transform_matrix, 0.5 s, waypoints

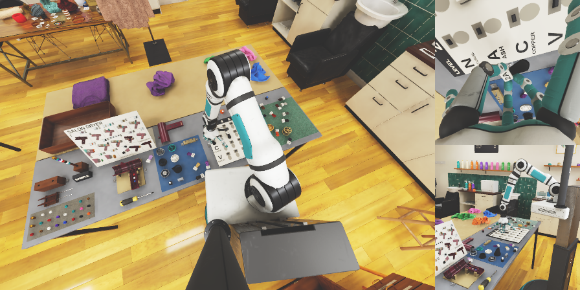R 479 174 891, -1 0 -100, -57 82 0, 23, tips 0 -16 148, 112 -36 129, 10 17 146, -12 19 146, -112 -37 129. Base. Camera 4 183 1799, 42 -4 -90, -10 -100 0
matrix: -0.823 -0.568 -0.006 0.479 -0.568 0.823 -0.004 0.174 0.007 0.001 -1.000 0.891; gripper: 0.023; thumb: 0.000 -0.016 0.148; index: 0.112 -0.036 0.129; middle: 0.010 0.017 0.146; ring: -0.012 0.019 0.146; little: -0.112 -0.037 0.129
base: 0.000 0.000 0.000

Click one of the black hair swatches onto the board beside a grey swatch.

matrix: -0.933 -0.359 -0.006 0.535 -0.359 0.933 -0.015 0.105 0.011 -0.012 -1.000 0.876; gripper: 0.008; thumb: 0.000 0.008 0.134; index: 0.112 -0.037 0.129; middle: 0.001 0.000 0.136; ring: -0.002 0.001 0.135
